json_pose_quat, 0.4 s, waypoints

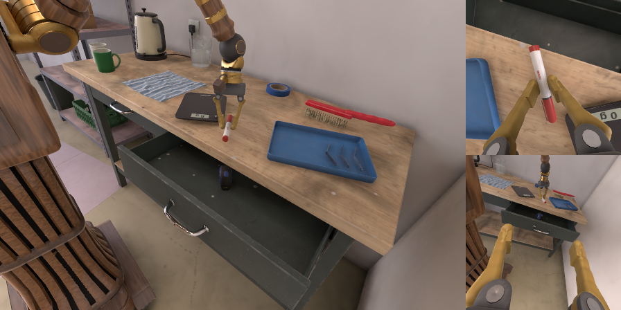R 444 -68 363, -13 95 -29, 99 15 6, 100. L 343 551 206, 23 -20 -95, -76 -65 -5, 15. Camera 756 138 546, -53 58 -61, 69 72 8
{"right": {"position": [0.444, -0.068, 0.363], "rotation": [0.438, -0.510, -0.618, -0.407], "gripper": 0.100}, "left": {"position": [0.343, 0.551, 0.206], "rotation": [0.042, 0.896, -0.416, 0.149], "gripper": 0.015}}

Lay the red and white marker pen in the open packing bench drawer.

{"right": {"rotation": [0.437, -0.511, -0.618, -0.408]}, "left": {"position": [0.366, 0.459, 0.195], "rotation": [-0.043, 0.968, -0.211, 0.128], "gripper": 0.009}}
